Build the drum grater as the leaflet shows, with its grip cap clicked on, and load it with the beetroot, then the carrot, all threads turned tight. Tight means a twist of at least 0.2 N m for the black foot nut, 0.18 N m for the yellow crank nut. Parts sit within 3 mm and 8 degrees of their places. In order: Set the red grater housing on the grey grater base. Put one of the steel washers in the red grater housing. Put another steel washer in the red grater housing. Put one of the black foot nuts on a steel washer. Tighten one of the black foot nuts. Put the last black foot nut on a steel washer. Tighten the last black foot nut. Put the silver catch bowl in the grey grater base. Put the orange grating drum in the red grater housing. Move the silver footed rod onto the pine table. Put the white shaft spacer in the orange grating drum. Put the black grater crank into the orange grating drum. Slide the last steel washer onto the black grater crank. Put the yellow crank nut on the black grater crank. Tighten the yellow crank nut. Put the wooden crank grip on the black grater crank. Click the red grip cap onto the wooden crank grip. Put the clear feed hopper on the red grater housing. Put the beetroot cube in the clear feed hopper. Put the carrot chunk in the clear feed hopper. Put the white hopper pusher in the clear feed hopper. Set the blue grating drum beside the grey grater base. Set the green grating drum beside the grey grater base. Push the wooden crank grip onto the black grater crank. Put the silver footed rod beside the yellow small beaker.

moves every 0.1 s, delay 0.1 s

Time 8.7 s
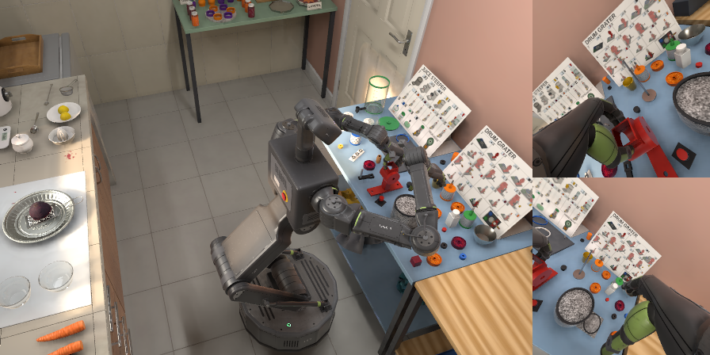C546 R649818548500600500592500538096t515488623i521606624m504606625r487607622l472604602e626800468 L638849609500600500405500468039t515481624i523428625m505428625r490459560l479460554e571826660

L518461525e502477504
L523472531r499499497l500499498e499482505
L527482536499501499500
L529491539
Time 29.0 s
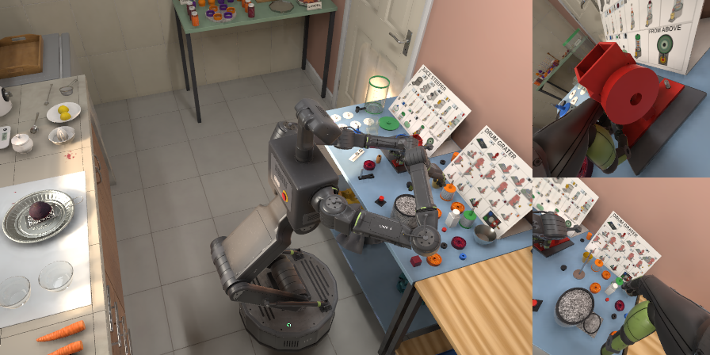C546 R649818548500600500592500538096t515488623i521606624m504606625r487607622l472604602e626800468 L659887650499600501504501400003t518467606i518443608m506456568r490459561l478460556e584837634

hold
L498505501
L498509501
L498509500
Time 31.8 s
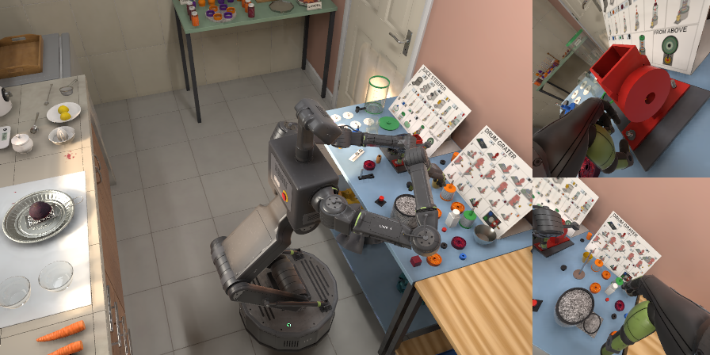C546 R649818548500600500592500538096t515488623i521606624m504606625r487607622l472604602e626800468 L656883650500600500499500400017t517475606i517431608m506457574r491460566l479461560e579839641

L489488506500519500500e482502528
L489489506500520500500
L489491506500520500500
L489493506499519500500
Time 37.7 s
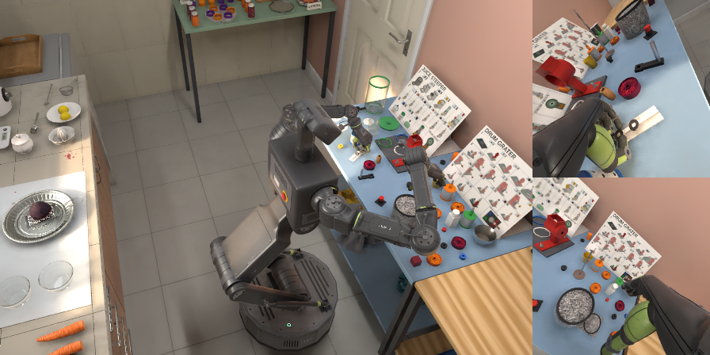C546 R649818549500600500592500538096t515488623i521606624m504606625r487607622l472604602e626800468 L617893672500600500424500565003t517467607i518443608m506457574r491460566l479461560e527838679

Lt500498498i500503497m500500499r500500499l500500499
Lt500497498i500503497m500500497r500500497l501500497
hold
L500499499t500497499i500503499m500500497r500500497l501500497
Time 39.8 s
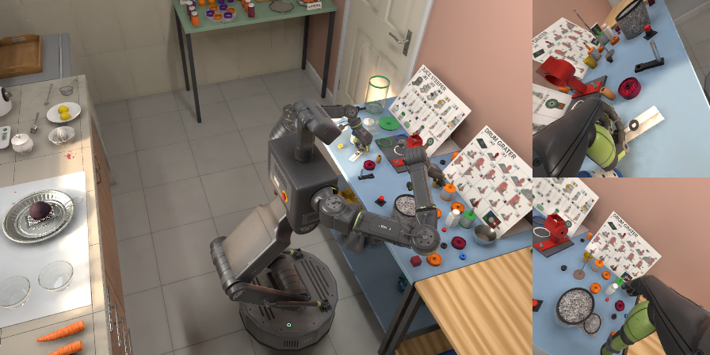C546 R649818549500600500592500538096t515488623i521606624m504606625r487607622l472604602e626800468 L617893672500600500424500565000t518463606i519444607m507457569r490460561l479461555e527838679

Lt499512501i498490500
Lt500506501r500500502l500500502
Lt500503500r500500501
Lr500500501
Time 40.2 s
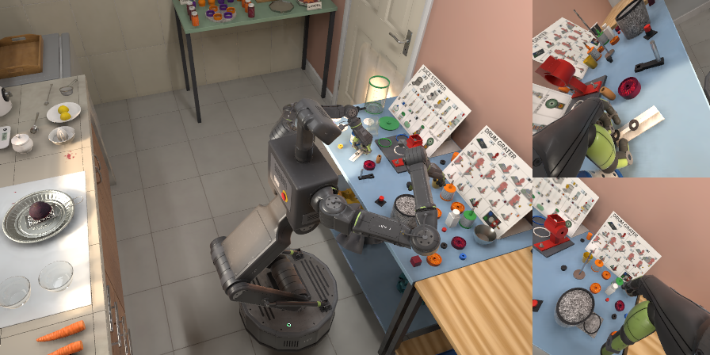C546 R649818549500600500592500538096t515488623i521606624m504606625r487607622l472604602e626800468 L617893672500600500424500565017t517476607i517431608m507457574r490460565l478461559e527838679

L499491499
L499482499
L500483500
L500492499
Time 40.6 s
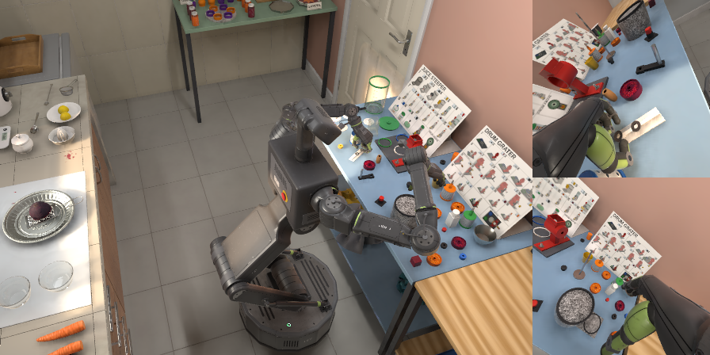C546 R649818549500600500592500538096t515488623i521606624m504606625r487607622l472604602e626800468 L617889672500600500424500565017t517476606i517431608m507457574r490460566l479461559e527836679

hold
L499499499
hold
L502503501
L505510504
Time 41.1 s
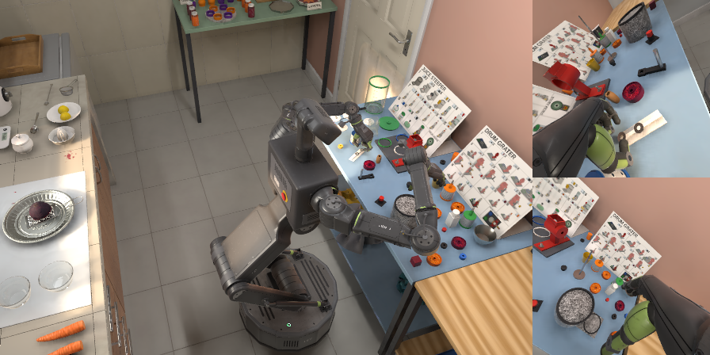C546 R649818549500600500592500538096t515488623i521606624m504606625r487607622l472604602e626800468 L617888672500600500424500565017t517476606i517431608m507457574r490460566l479461559e527837679

L505512504
L502510502
L500505500
L499501499
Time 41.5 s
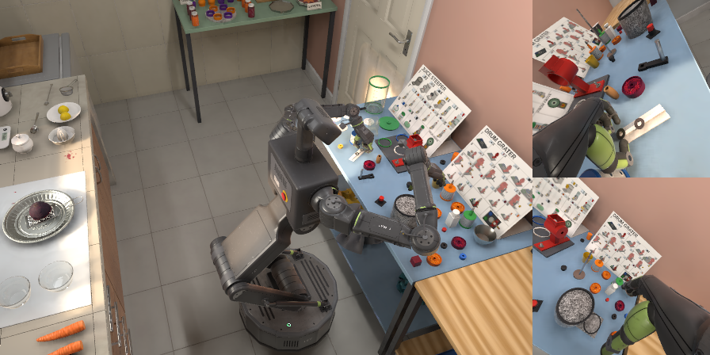C546 R649818549500600500592500538096t515488623i521606624m504606625r487607622l472604602e626800468 L619893674500600500424500565017t517476606i517431608m507457574r490460566l479461559e529839678

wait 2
Lt500498500i500502500
Lt501495500i501505500
hold
Li500505500
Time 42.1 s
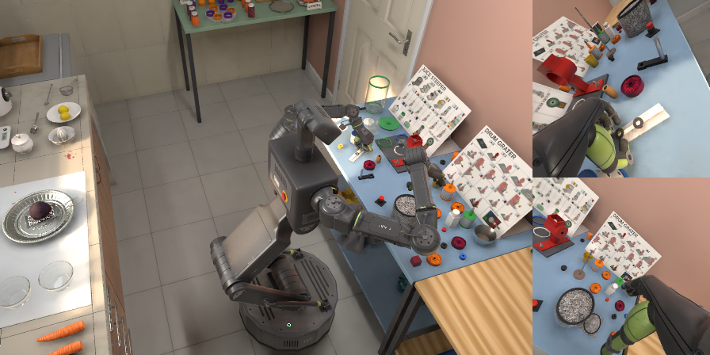C546 R649818549500600500592500538096t515488623i521606624m504606625r487607622l472604602e626800468 L618894674500600500424500565012t517473606i518434608m507457574r490460566l479461559e529839678

Lt500498500i500505500
Li501505500
Lt500498500i501505500
Lt500497500i501505500
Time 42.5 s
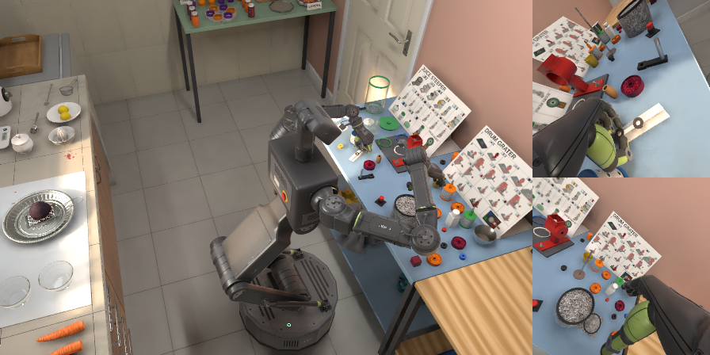C546 R649818549500600500592500538096t515488623i521606624m504606625r487607622l472604602e626800468 L618894674500600500424500565006t518470606i518440608m507457574r490460566l479461559e529839678

Lt500496500i500505500
Lt500500499i500501499
Lt500498499i500503498m500500498r500500498l500499498
Lm500500497r500500497l501500497
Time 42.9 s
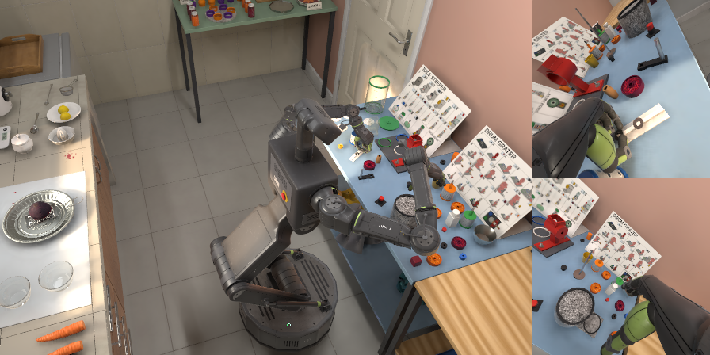C546 R649818549500600500592500538096t515488623i521606624m504606625r487607622l472604602e626800468 L618893674500600500424500565003t517468606i519443608m507457574r490460566l479461559e529839678

Lt501496499i501503499m500500497l501500497
Lt500497499m500500497r500500497l501499498
Li501504498m500500497r500500497l500500498
Lt500497499i500503499m500500497l500500498
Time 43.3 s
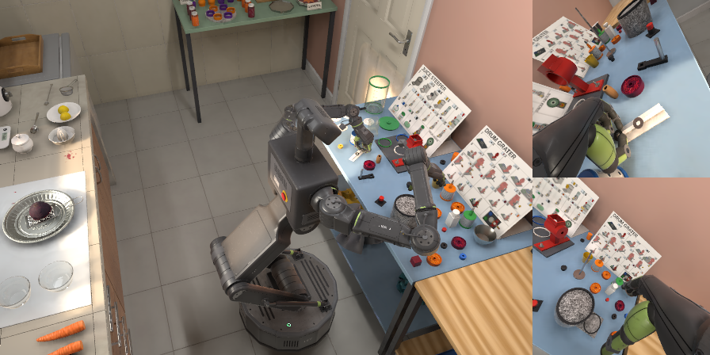C546 R649818549500600500592500538096t515488623i521606624m504606625r487607622l472604602e626800468 L618894674500600500424500565000t518465605i519445607m507457570r490460562l479460556e529839678

Lt500499500i499500500m500500499r500500499
Lt500505502i499492501m500500502r500500502l500500502
Lt499508500i498486501m499500505r500500504l500500503
Lt499510501i498486501m499500505r500500504l500500503
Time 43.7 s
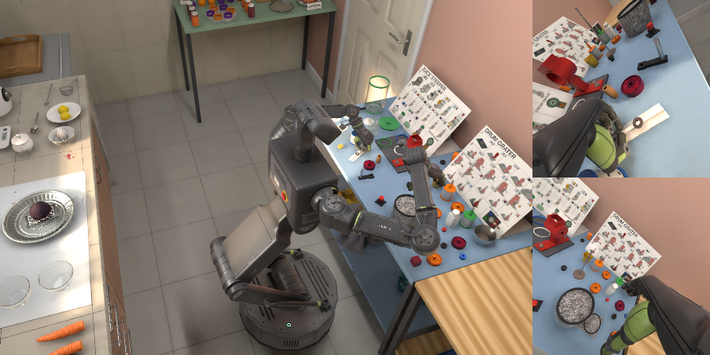C546 R649818549500600500592500538096t515488623i521606624m504606625r487607622l472604602e626800468 L618894674500600500424500565002t518467606i519442607m507457570r490460562l479461556e529839678

Lm500500502l500500503
Lm500500502r500500502
hold
hold
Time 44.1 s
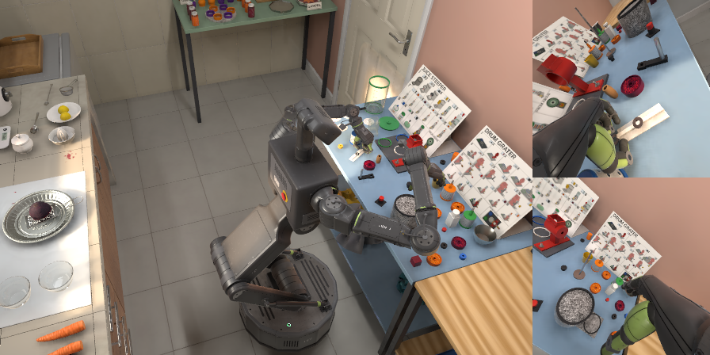C546 R649818549500600500592500538096t515488623i521606624m504606625r487607622l472604602e626800468 L618894674500600500424500565016t517475607i517431608m506457574r490460566l478461559e529839678

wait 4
L500499501
L501499503
L502498503
L502498504
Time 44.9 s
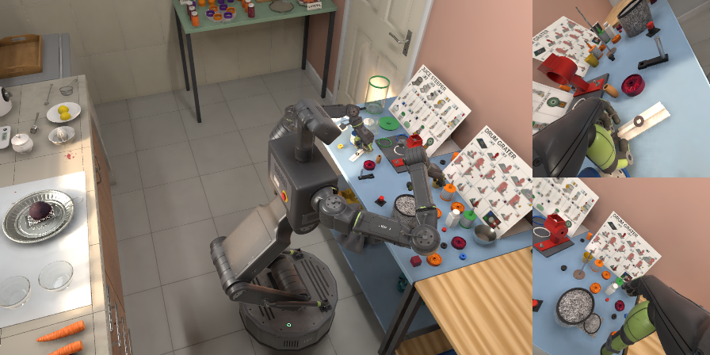C546 R649818549500600500592500538096t515488623i521606624m504606625r487607622l472604602e626800468 L619894675500600500424500565016t517475607i517431608m506457574r490460566l478461559e530839678

hold
hold
hold
L499495500503494499500
